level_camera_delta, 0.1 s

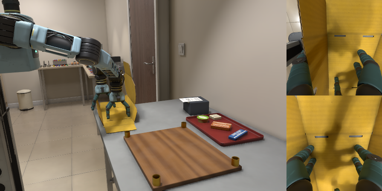R -154 386 1146, 0 100 0, -97 0 -23, 97, tips 18 -57 131, 19 56 131, -19 56 131, -19 -57 131. L -250 361 1251, 3 100 0, 97 -3 25, 112, tips 19 65 131, 19 -68 131, -19 -66 132, -19 61 131. Base. Camera 401, -1 24 97, 100 4 0

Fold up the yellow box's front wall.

R500511499500499500485t499505502i500491501m500493502r500503501 L504507503500500504500t500502500i500502502m500499501r500506500 B500500500
